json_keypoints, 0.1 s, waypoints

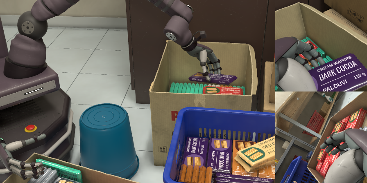R 530 -3 379, 48 88 8, 88 -47 -10, 114, tips 15 -24 137, 21 109 141, 4 109 141, -13 110 136, -28 111 118. L 513 735 389, 52 4 -85, 36 -92 17, 70, tips 16 1 140, 21 -84 140, 4 -84 140, -13 -84 136, -28 -84 121. Camera 1594 -291 1198, -73 45 -51, 55 83 -5
{"right": {"points": [472.8, -108.4, 369.4, 471.1, 28.1, 385.7, 588.9, -34.8, 372.2], "thumb": [15.1, -24.4, 137.4], "index": [21.1, 109.2, 140.6], "middle": [3.9, 109.5, 140.5], "ring": [-12.6, 110.0, 135.9], "little": [-28.1, 111.1, 118.2]}, "left": {"points": [450.1, 729.9, 490.9, 528.9, 694.0, 396.5, 496.9, 776.2, 381.1], "thumb": [15.5, 0.8, 139.9], "index": [21.2, -83.7, 140.4], "middle": [4.0, -84.0, 140.4], "ring": [-12.8, -83.6, 136.2], "little": [-28.1, -83.7, 120.9]}}

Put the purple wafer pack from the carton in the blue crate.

{"right": {"points": [473.1, -108.2, 369.1, 471.4, 28.3, 385.3, 589.2, -34.6, 371.9]}, "left": {"points": [548.0, 656.1, 553.0, 606.9, 600.0, 457.1, 615.1, 674.3, 448.2], "thumb": [13.6, -11.3, 140.0], "index": [21.1, -77.1, 139.7], "middle": [4.0, -80.5, 139.5], "ring": [-11.8, -80.6, 135.2], "little": [-28.1, -83.6, 120.9]}}
